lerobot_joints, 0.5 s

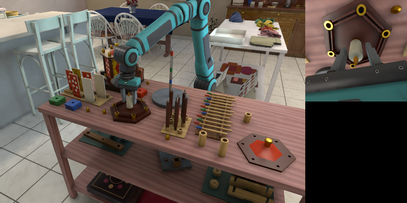R joints 20 17 93 0 70 158, 765 -262 827, 0 0 -100, 3 -100 0, 46. Camera 1522 172 1336, -79 -33 -51, -38 93 0
{"j1.pos": 20.4, "j2.pos": 16.9, "j3.pos": 92.7, "j4.pos": 0.0, "j5.pos": 70.3, "j6.pos": 157.9, "grip.pos": 42}

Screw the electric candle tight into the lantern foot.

{"j1.pos": 20.4, "j2.pos": 16.7, "j3.pos": 92.7, "j4.pos": -0.1, "j5.pos": 70.1, "j6.pos": 89.1, "grip.pos": 42}
